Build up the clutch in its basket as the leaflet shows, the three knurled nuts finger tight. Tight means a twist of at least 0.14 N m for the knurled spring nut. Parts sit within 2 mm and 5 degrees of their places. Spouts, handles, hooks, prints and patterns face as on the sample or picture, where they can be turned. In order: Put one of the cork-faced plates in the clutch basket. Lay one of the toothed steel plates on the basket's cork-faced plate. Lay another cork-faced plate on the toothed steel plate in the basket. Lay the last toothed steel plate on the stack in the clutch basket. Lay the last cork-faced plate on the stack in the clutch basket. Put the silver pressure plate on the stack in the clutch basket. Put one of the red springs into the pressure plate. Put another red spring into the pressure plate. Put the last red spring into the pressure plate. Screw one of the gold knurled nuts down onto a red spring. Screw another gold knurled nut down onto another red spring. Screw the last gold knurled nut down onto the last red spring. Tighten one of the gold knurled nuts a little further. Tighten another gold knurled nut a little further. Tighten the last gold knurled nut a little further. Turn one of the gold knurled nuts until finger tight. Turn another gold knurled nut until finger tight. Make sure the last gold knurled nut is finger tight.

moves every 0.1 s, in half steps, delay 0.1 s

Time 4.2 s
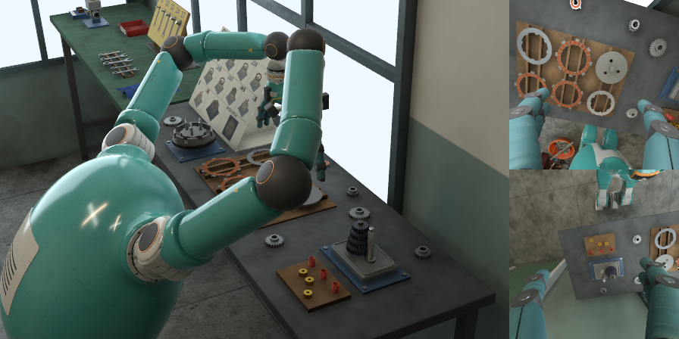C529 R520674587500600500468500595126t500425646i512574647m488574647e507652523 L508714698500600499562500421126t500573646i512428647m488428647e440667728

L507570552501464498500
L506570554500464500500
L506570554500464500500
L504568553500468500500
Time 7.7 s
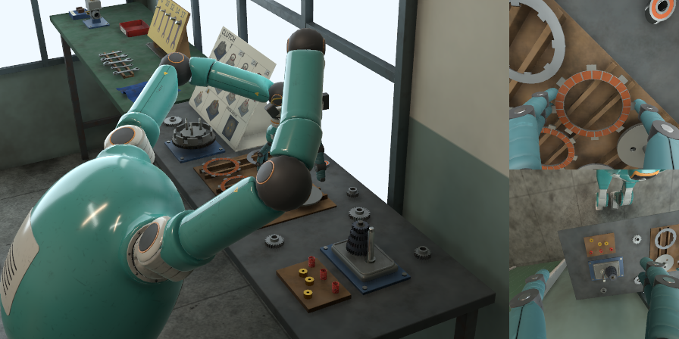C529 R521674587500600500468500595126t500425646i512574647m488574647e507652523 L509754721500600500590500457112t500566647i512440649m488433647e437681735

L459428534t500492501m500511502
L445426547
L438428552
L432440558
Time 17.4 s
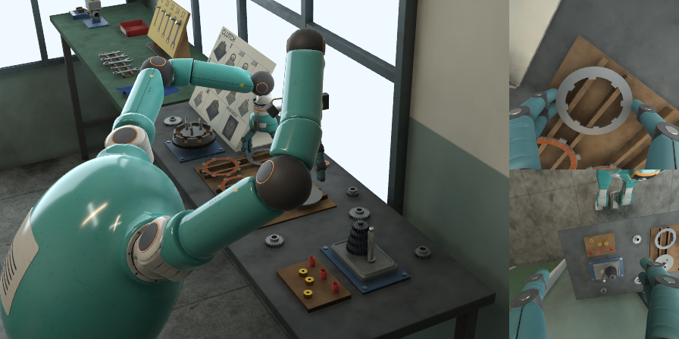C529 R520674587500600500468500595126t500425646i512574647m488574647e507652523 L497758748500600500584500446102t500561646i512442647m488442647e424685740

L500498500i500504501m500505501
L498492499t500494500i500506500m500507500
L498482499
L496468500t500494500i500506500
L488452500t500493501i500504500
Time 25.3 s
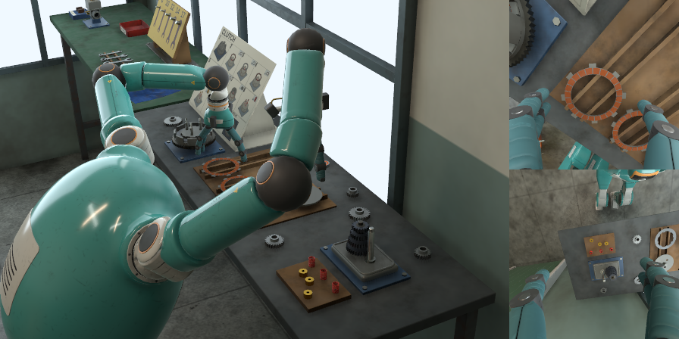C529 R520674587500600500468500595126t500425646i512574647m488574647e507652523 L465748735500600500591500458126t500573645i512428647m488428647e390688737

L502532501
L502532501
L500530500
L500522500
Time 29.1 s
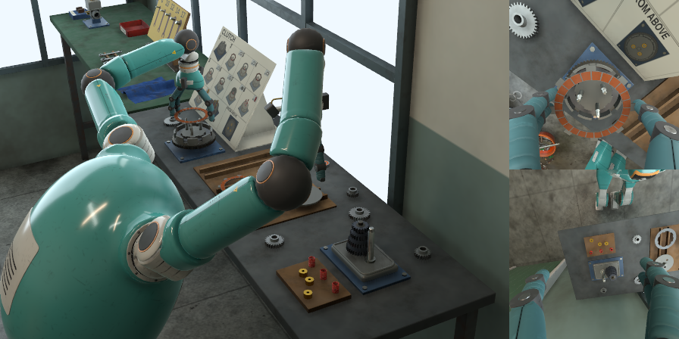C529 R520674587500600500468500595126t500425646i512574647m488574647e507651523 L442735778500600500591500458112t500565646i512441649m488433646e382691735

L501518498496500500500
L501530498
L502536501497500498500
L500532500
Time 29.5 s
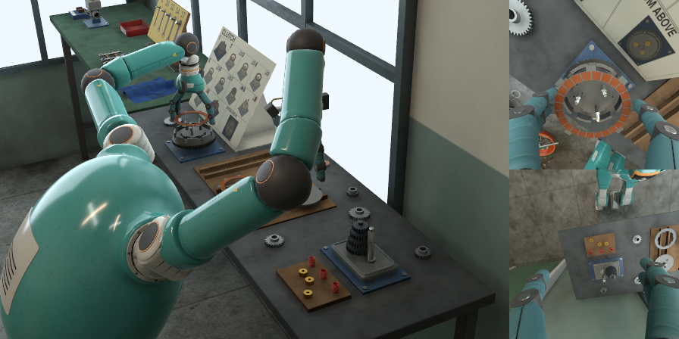C529 R520674587500600500468500595126t500425646i512574647m488574647e507651523 L442739777500600498591499458112t500565646i512441649m488433646e382691735

L500522500
L500510500
hold
L500500500
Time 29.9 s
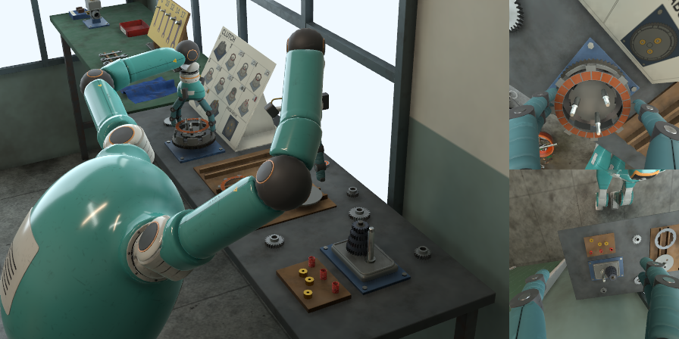C529 R520674587500600500468500595126t500425646i512574647m488574647e507651523 L442744777501600497591498458112t500565646i512441649m488433646e382692735

hold
Lt500495501m500509502
Lt500498500i500501500m500503501
Lt500501500i500499500m500499500
Lt500502500i500497500m500498500
Lt500503500i500496500m500497500
Lt500504500i500495500m500496500
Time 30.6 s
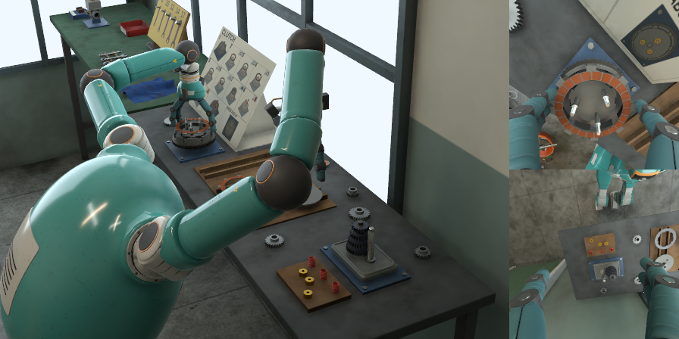C529 R520674587500600500468500595126t500425646i512574647m488574647e507651523 L442744777501600498591498458115t500568645i512440649m488431646e382692735

Lt500505500i500493499
Li500493499m500499500
Li500494498
Li500496499
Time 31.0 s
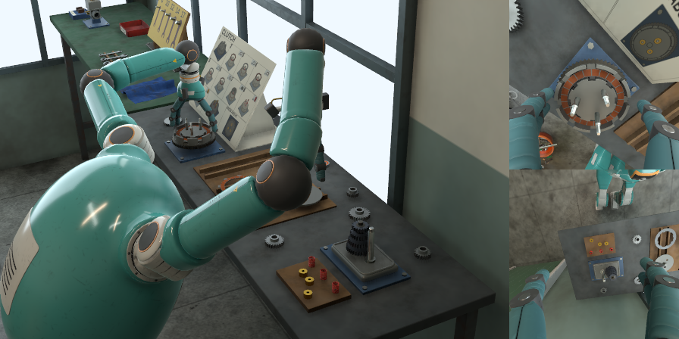C529 R520674587500600500468500595126t500425646i512574647m488574647e507651523 L442744777501600498591498458126t500573645i512431648m488427646e382692735

hold
hold
L500490500t500494500i500504500m500506500
L501476498
L505456491i500504500m500506500
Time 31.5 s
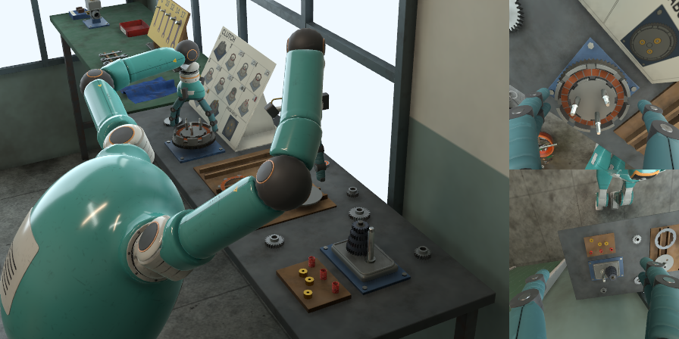C529 R520674587500600500468500595126t500425646i512574647m488574647e507651523 L442743777501600498591498458126t500572646i512429647m488429646e382692735

L510444478t500500501i500499500m500501500e506500501
L523452449t500497501i500502500m500503501e503504502
L536470422t500499499m500501500e503502502
L544486408t500499500i500501500m500503500e503500502
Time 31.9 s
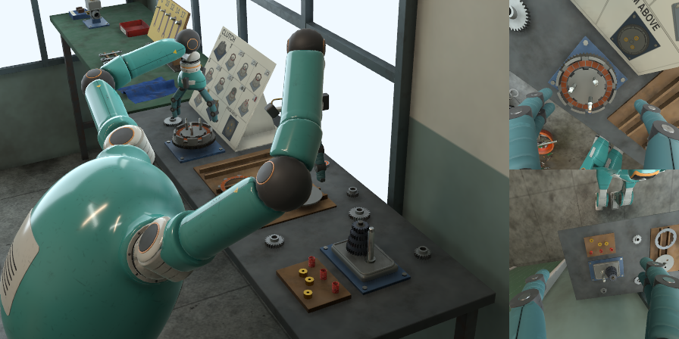C529 R520674587500600500468500595126t500425646i512574647m488574647e507652523 L445733772501600498591498458117t500568646i512432647m488434647e383692735

L547498403t500496501i500504501m500505501e510498503
L548500401500502500500t500499500i500500499m500500501e518494506
L546502402t500500499m500498499e524490507
L547500403500502500500i500499499m500497499e527488509
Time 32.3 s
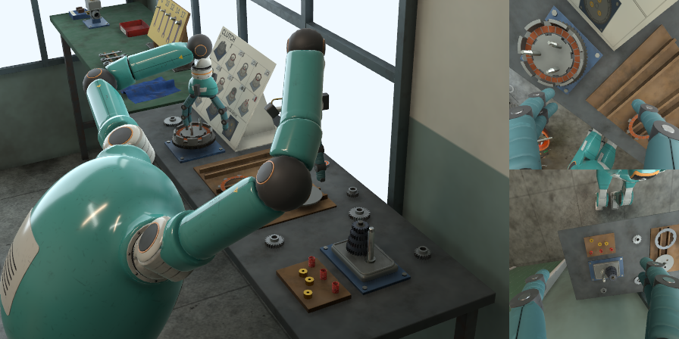C529 R520674587500600500468500595126t500425646i512574647m488574647e507652523 L455731751501600498591499458110t500564647i512436647m488438647e384691736

L547500403500504500500e538486510
L548500401
L547500403500502500500
L548500401500502500500
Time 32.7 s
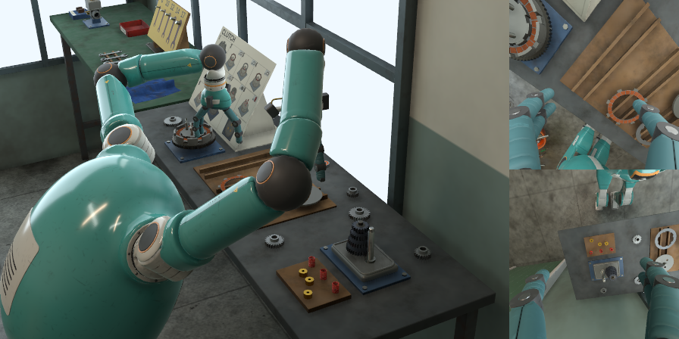C529 R520674587500600500468500595126t500425646i512574647m488574647e507652523 L466731729500600499590499456113t500566645i512435646m488436646e393688738

L548500401
L547500403498502499500
L546502402498504499500e585468494
L546510402e590468488
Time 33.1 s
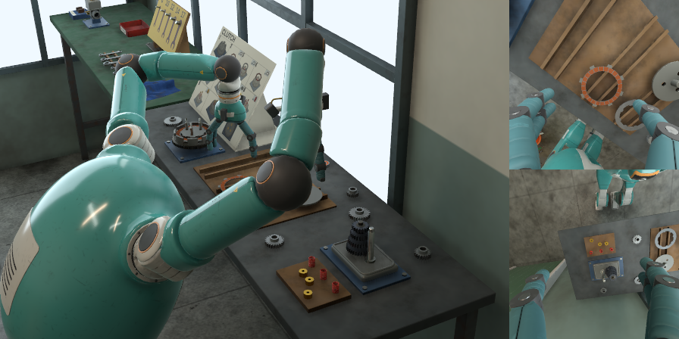C529 R520674587500600500468500595126t500425646i512574647m488574647e507652523 L478731705500600500589500454114t500566645i512435646m488436646e414680738

L546520404500502500500e597470480
L545538411500502500500
L540550419
L531554435
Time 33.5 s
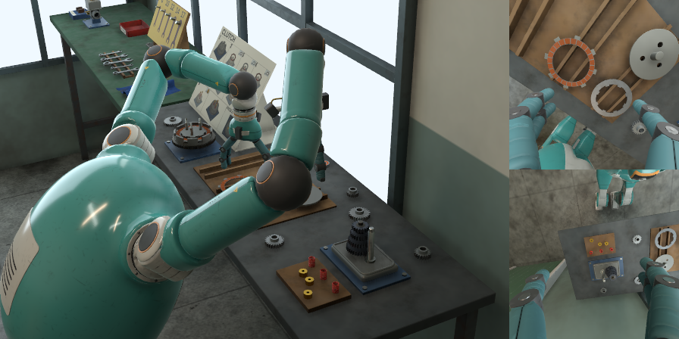C529 R521674587500600500468500595126t500425646i512574647m488574647e507652523 L488737684500600500588500453114t500566645i512435646m488436646e435675734

L523552453
L512542475
L503528490
L501512498
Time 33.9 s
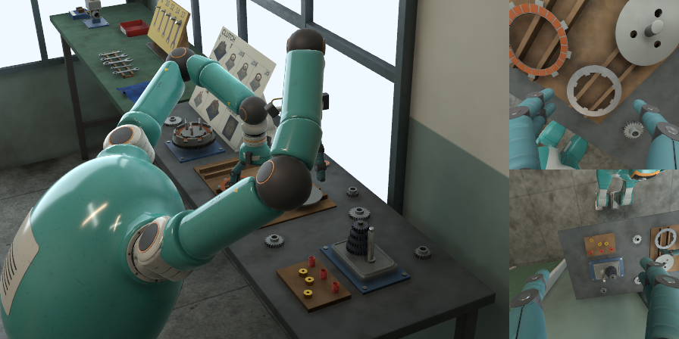C529 R521674587500600500468500595126t500425646i512574647m488574647e507652523 L492747676500600500588500453114t500566645i512435646m488436646e444677731

L500504500
L500500500
hold
hold
hold
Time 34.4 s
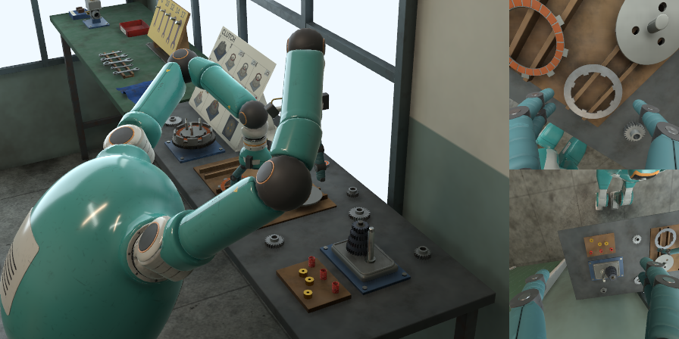C529 R520674587500600500468500595126t500425646i512574647m488574647e507652523 L492749675500600500588500453114t500566645i512435646m488436646e444678731

L500504500
L500512500
L499522502500502500500e503502499
L499530502e505504499
L500530500
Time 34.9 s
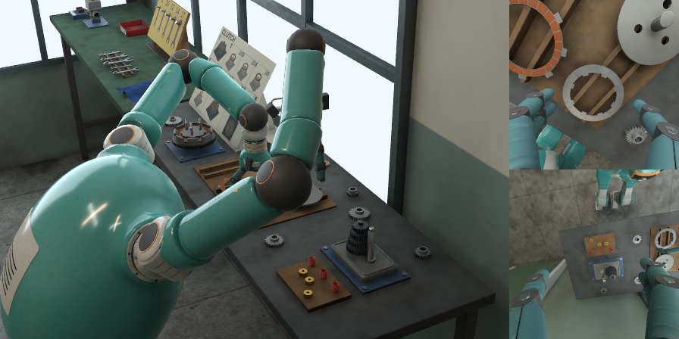C529 R520674587500600500468500595126t500425646i512574647m488574647e507652523 L492751675500600500588500452114t500566645i512435646m488436646e444678732

L498528499
L500522500
L500514500
L500506500
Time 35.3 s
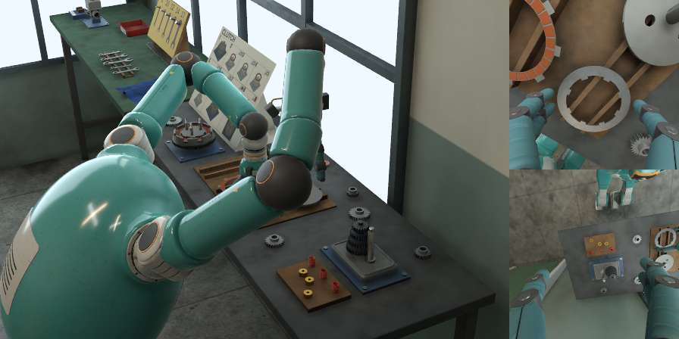C529 R520674587500600500468500595126t500425646i512574647m488574647e507651523 L491757675500600500588500452114t500566645i512435646m488436646e446680732

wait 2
Lt500494500i500505500m500505500
hold
Lt500495500i500505500m500505500
Li500505500m500505500
hold
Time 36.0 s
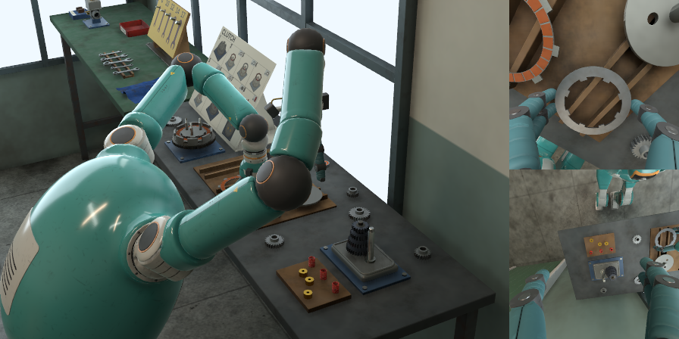C529 R520674587500600500468500595126t500425646i512574647m488574647e507651523 L491758675500600500588500452103t500560645i512440646m488440646e446680732

Lt500500501i500502501m500502501
Lt500495502i500503501m500504501
Lt500494502i500503501
Lt500492501i500505501m500506501
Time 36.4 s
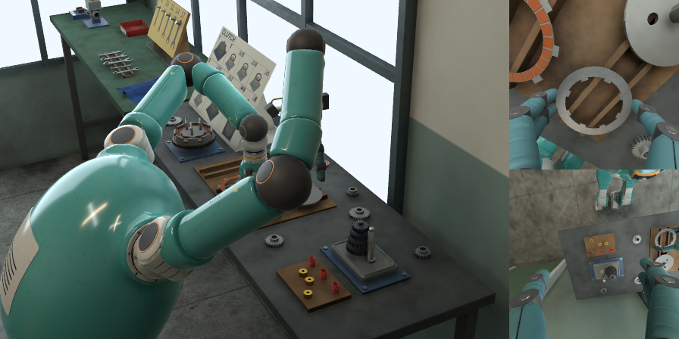C529 R520674587500600500468500595126t500425646i512574647m488574647e507651523 L491758675500600500588500452102t500561646i512442647m488442647e446680732

L499492502i500505500
L498480503t500494500
L495462509i500505500
L491448520
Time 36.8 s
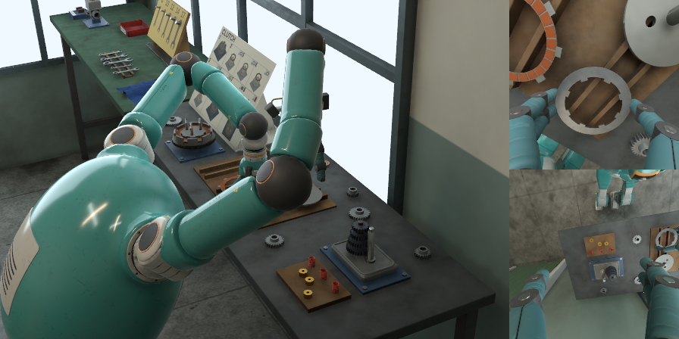C529 R521674587500600500468500595126t500425646i512574647m488574647e507651523 L491755676500600500588500452100t500560646i512443647m488442647e444679732

L480438542
L469434561
L462436573500504500500
L460440581502506501500
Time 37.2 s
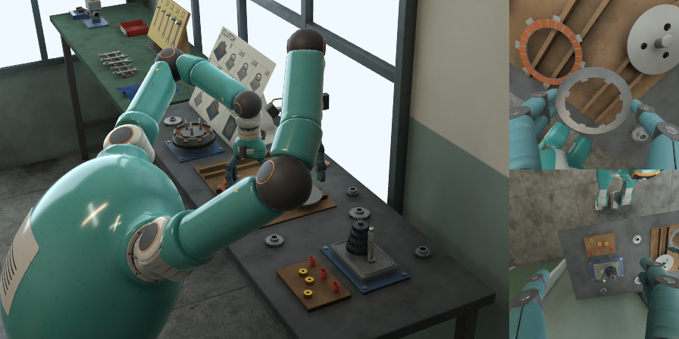C529 R521674587500600500468499595126t500425646i512574647m488574647e507652523 L487743684501600500588499452100t500560646i512443647m488443647e433678735

L459452587501506503500
L457464590501508503500
L455480594502508501500
L453492597500508500500
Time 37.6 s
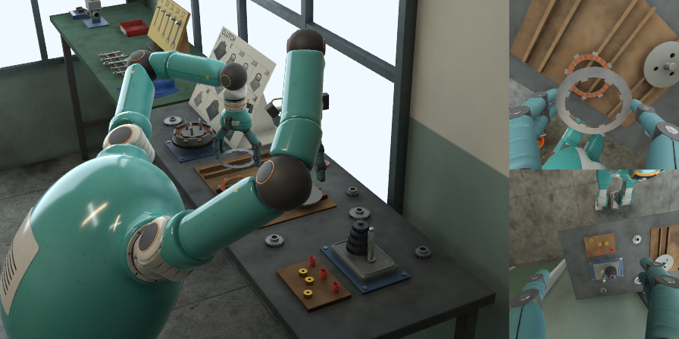C529 R520674587500600501468499595126t500425646i512574647m488574647e507652523 L478732703500600500585500447100t500560646i512443647m488443647e413681739

L453498597500508500500
L453500597502508501500e434528494
L453500597502508501500
L454500596502508501500
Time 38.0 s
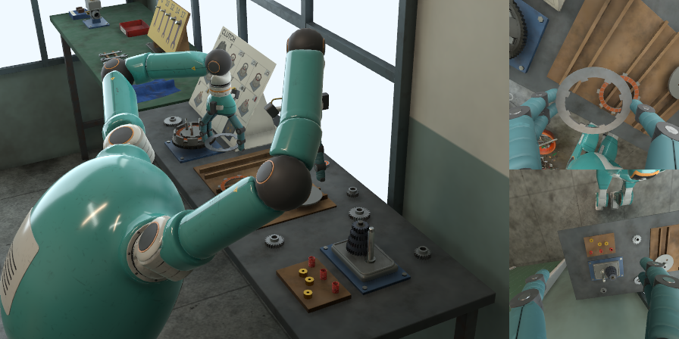C529 R520674587500600500468499595126t500425646i512574647m488574647e507652523 L467731724500600500582500442100t500560646i512443647m488443647e395686738

L451500596502508501500
L453500597502508501500
L453500597500508500500e470516492
L453498597502506501500e480516495
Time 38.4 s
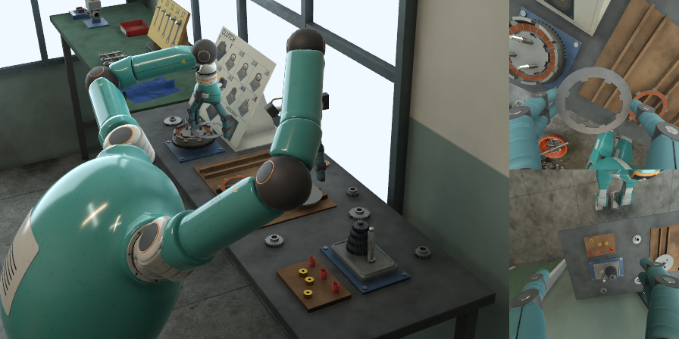C529 R520674587500600500468499595126t500425646i512574647m488574647e507652523 L457731746500600500578500438100t500560646i512443647m488443647e385690736

L454500596502506501500
L456500592502506501500
L461506579
L470512564
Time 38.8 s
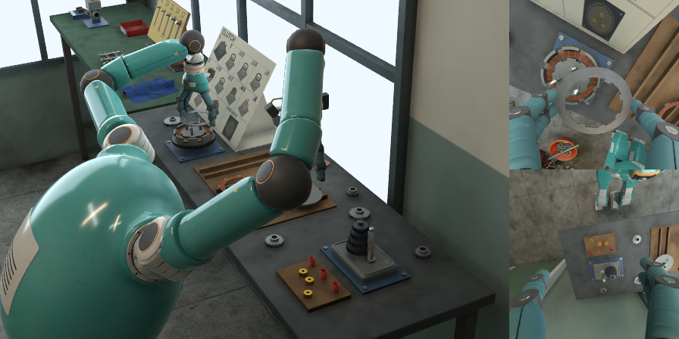C529 R520674587500600500468500595126t500425646i512574647m488574647e507652523 L446731767500600499575500434100t500560646i512443647m488443647e382692735

L481516540
L492516518
L497510505
hold
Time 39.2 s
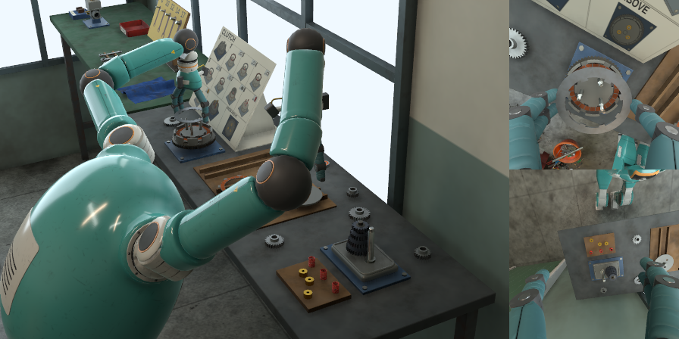C529 R520674587500600500468500595126t500425646i512574647m488574647e507652523 L441735776500600500575500434100t500560646i512443647m488443647e381691734

hold
hold
hold
L502504501498500499500
L502512501
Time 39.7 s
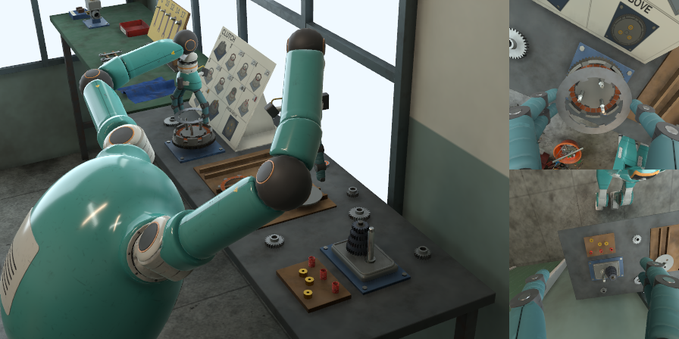C529 R520674587500600500468500595126t500425646i512574647m488574647e507652523 L441735777500600500575500434100t500560646i512443647m488443647e381691734

L502522501495498501500
L502530501492498502500e509508505
L502530501e502506501
L500526500e497500498
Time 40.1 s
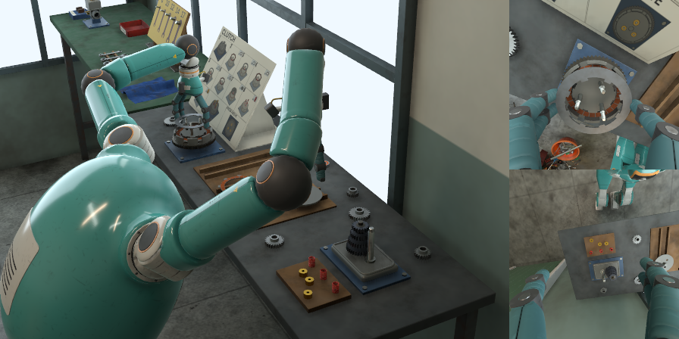C529 R520674587500600500468500595126t500425646i512574647m488574647e507651523 L442740777499600496576498435100t500560646i512443647m488443647e383692735

L498520499e497500498
L501512498e497502498
L502506501e498502499
hold
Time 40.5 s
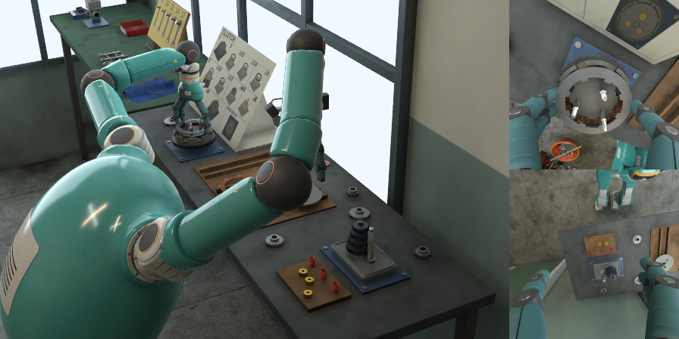C529 R520674587500600500468500595126t500425646i512574647m488574647e507652523 L442744777499600496576498435100t500560646i512443647m488443647e382692735

L500500500
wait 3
L498500499
hold
hold
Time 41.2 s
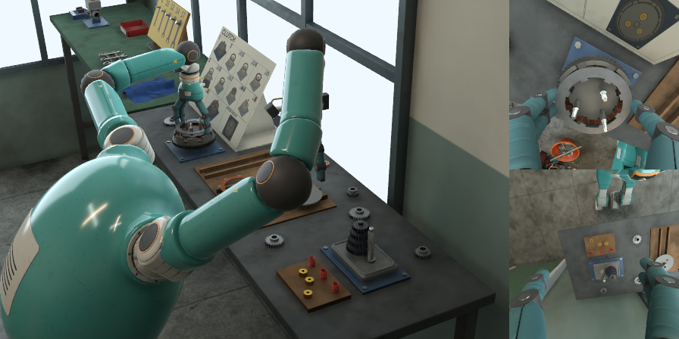C529 R520674587500600500468500595126t500425646i512574647m488574647e507652523 L441744777499600496576498435100t500560646i512443647m488443647e382692735

hold
Lt500497500i500502500m500503500
Lt500499500i500500501m500500501
Lt500501500i500498500m500498500
Lt500503500i500497500m500497500
Lt500504500i500496500m500496500
Lt500504500i500493500m500495500
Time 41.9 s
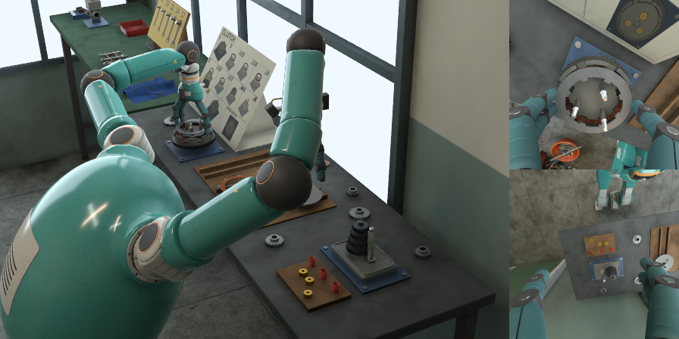C529 R520674587500600500468500595126t500425646i512574647m488574647e507652523 L441744777499600496576498435104t500562645i512442647m488441647e382692735

hold
Li500497500
hold
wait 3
L500490500t500506501i500493500m500492500
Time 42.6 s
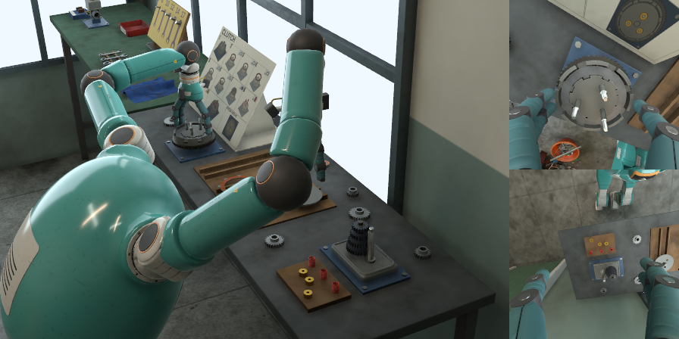C529 R520674587500600500468500595126t500425646i512574647m488574647e507652523 L441744777499600496576498435113t500566645i512435647m488436647e382692735

L501478498
L503462495t500506500
L505448487
L519450460
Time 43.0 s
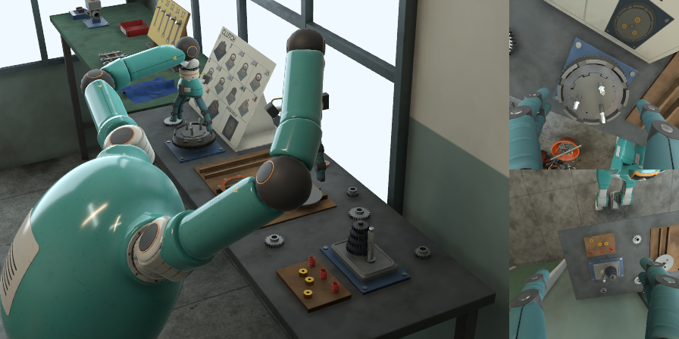C529 R520674587500600500468500595126t500425646i512574647m488574647e507652523 L442740776499600496576498435126t500572646i512428647m488428647e382692735

L534462434e503502502
L541478417502498501500e503504502
L545492411e503502502
L546500409500498500500
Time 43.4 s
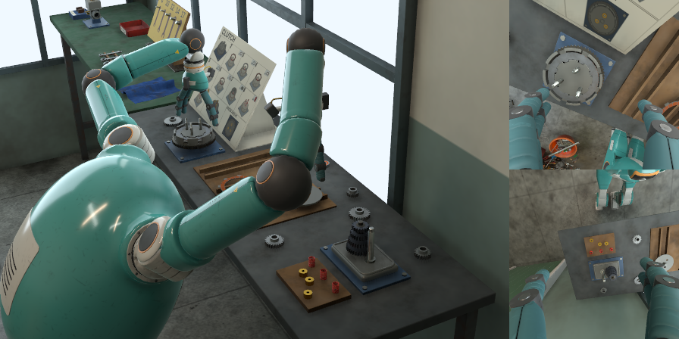C529 R520674587500600500468500595126t500425646i512574647m488574647e507652523 L449731761499600497576499435126t500574646i512428647m488428647e383692735

L546500409501498498500
L546500409
L546500409500498500500
L546502409500496500500
